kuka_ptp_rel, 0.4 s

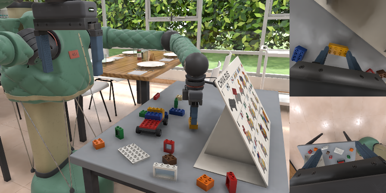R joints 134 86 -110 100 -83 112 -73, 598 -699 1065, 0 0 -100, -100 3 0, 107. L joints 89 1 -94 74 -90 85 -97, 803 -255 785, 0 0 -100, 18 -98 0, 56. Torso joints 499. Base. Camera 874 -1083 1154, -29 90 -32, 95 30 -2

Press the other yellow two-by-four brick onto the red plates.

L: PTP_REL {A1 1.50, A2 -0.03, A3 0.89, A4 2.78, A5 0.99, A6 1.30, A7 15.73}
L: GRIP(45.4)
